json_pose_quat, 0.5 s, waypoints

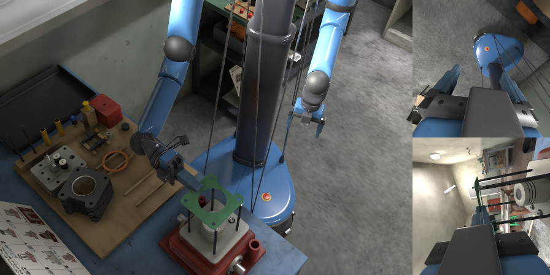R 613 -10 1054, 38 92 0, 0 0 -100, 1. L 160 216 900, 0 0 -100, 0 -100 0, 94. Base. Camera 1190 214 2040, -59 -21 -78, -35 94 2
{"right": {"position": [0.613, -0.010, 1.054], "rotation": [0.694, -0.694, 0.138, -0.136], "gripper": 0.001}, "left": {"position": [0.160, 0.216, 0.900], "rotation": [0.001, 1.000, -0.001, 0.001], "gripper": 0.094}, "base": [0.000, 0.000, 0.000]}

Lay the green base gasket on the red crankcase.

{"right": {"position": [0.615, -0.004, 1.056], "rotation": [0.693, -0.694, 0.138, -0.136], "gripper": 0.000}}
